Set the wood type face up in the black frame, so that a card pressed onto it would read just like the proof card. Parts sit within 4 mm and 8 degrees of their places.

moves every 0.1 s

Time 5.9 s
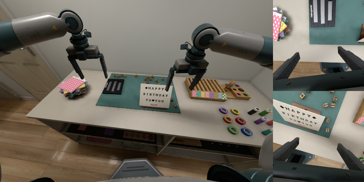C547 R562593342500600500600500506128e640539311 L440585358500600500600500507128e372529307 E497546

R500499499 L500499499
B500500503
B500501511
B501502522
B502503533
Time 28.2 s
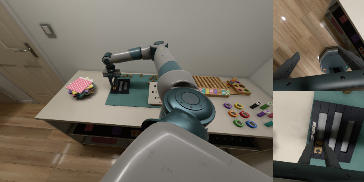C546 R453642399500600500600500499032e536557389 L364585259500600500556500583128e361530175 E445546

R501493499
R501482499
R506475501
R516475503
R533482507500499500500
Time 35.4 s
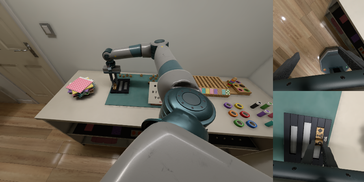C546 R454638404500600500400500501023e537555389 L364585259500600500556500583128e361529175 E445546

R500510497
R500508496
R500505496
hold
hold
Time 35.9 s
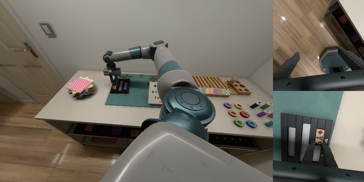C546 R453642404500600501400500501023e536557389 L364585259500600500556500583128e361529175 E445546

R500500498500500500510
R500500498500500500509
hold
R501498499
R501496499
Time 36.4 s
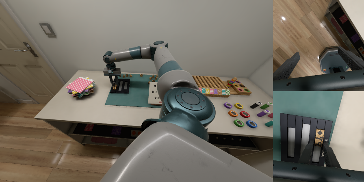C546 R454642403500600500400500501032e536557389 L364585259500600500556500583128e361529175 E445546

R501487499
R502478500500499500500
R511475503500497500500
R523478507500494500500
R542485513500489500500
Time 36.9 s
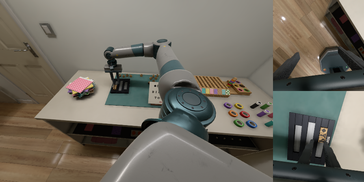C546 R458634405500600500400500497032e540555389 L364585259500600500556500583128e361529175 E445546

R557490519500485500500
R570495522500481500500
R576498524500480499500
R578499525500479499500
R578499525500479499500
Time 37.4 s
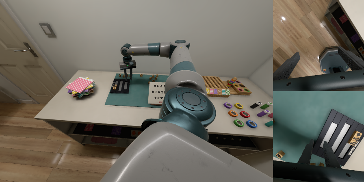C546 R487633415500600500405500469032e563554385 L364585259500600500556500583128e361529175 E445546

R578498525500479500500
R578498525500479500500
R578499525500479500500
R578499525500479499500
R573500524500480499500
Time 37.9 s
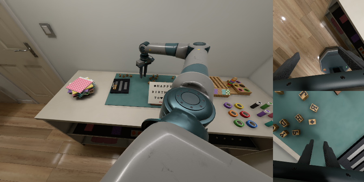C546 R519633427499600500419499442032e585554376 L363585259500600500556500583128e361529175 E445546

R566502521500482499500
R552505516501485500500
R538507511501489500500
R522505506
hold
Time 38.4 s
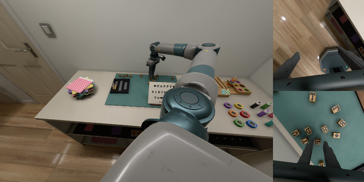C546 R537636433499600500430499428032e594554370 L363585259500600500556500583128e361529175 E445546

R503500500
hold
hold
R501507499
R500515499
R500520499
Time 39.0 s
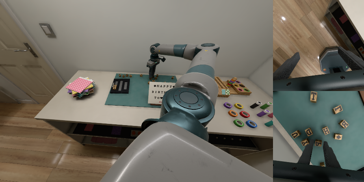C546 R538639433500600500430500428032e594554370 L363585259500600500556500583128e361529175 E445546

R500517499
R500510499
R500504498500500500487
hold
hold
hold
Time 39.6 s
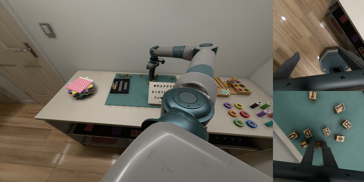C546 R538643433500600500430500428023e593554371 L363585259500600500556500583128e361529175 E445546

R500497499500500500494
R500486499
R498474499500499500500
R490468496500492500500
R478470492500482500500
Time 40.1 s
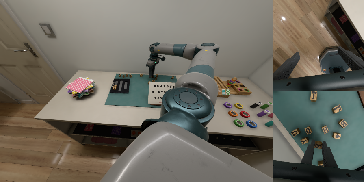C546 R537637433500600500432500427023e593554370 L363585259500600500556500583128e361529175 E445546

R459478487500467499500
R443486483500455499500
R431493480500446500500e464501522
R426497478500442500500e458499523 Le500499502
R423498477500440501500e453497524
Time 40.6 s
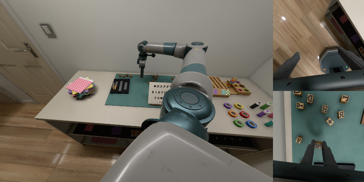C546 R511632425501600500497500400023e583554377 L363585259500600500556500583128e361530175 E445546

R422498477500439500500
R423498477500438500500
R423499477500438500500
R423499477500438501500
R423499477500439501500e436499516
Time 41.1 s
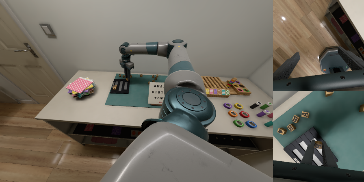C546 R478632416500600500577500436023e560554385 L364585259500600500556500583128e361529175 E445546

R427500478500443501500
R434501480500448500500
R448505484500459500500
R463509488500470500500
R480508493500483501500
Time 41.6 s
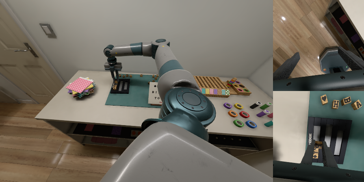C546 R455634409501600500600499495023e538554389 L364585259500600500556500583128e361529175 E445546

R491504496
hold
hold
hold
hold
R501506498
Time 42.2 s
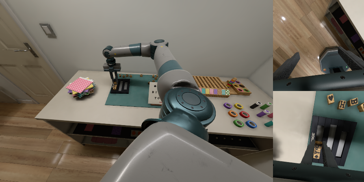C546 R453635409500600500600500499023e536555389 L364585259500600500556500583128e361529175 E445546

R501514498
R501517498
R501514498
R500510498501500500500
R500508496
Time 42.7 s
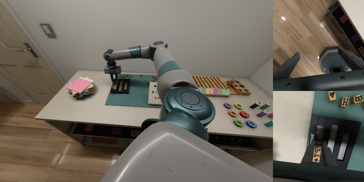C546 R454641408500600500600500499023e535557389 L364585259500600500556500583128e361529175 E445546

hold
hold
hold
R501500498500500500510
R501500498500500500507
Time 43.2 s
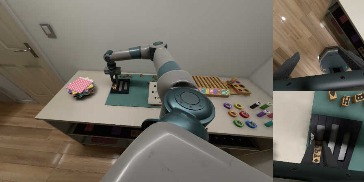C546 R453642408500600500600500499033e535558389 L364585259500600500556500583128e361529175 E445546

hold
hold
R500496499
R500487499
R502477499500501500500
R511475498500506500500
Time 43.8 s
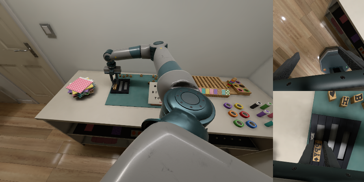C546 R454640408500600500600500499030e536557389 L364585259500600500556500583128e361529175 E445546

R524478496500514500500
R542485494500524500500
R558490492500533500500e553494494
R570495490500540500500e564495489
R575497489499544500500
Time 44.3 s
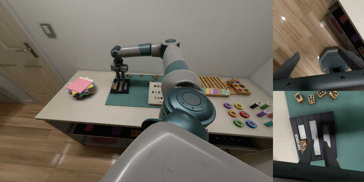C546 R471633406500600501593500464030e554554387 L364585259500600500556500583128e361529175 E445546

R578498488499546500500
R578499488499547500500
R579499488500547500500
R578499488500546500500
R578499488499546500500
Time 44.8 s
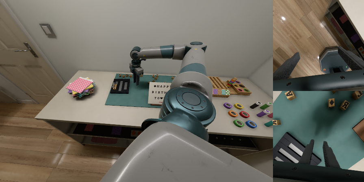C546 R504633402500600501550501413030e585554376 L364585259500600500556500583128e361529175 E445546

R578499488499546500500
R579499488499546500500e558501455 Le500500502
R578499488500546499500e556502451
R578499489500546500500e551504449
R578499488500546500500e547501447
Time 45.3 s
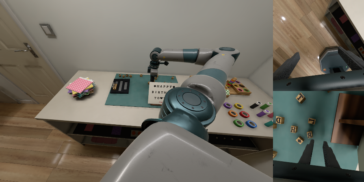C546 R537633398500600501485501401030e611554356 L363585259500600500556500583128e361529175 E445546

R579499488499546500500e543500446
R578499488499546499500e538499447
R573500489500543499500e532501449
R566502490500539499500
R552505492500531500500
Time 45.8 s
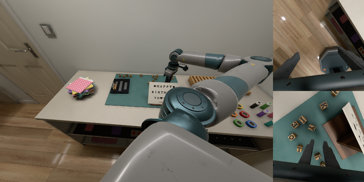C546 R566634394500600500432500427030e627555333 L363585259500600500556500583128e361529175 E445546

R538508494500522500500
R522506496500513499500
hold
hold
hold
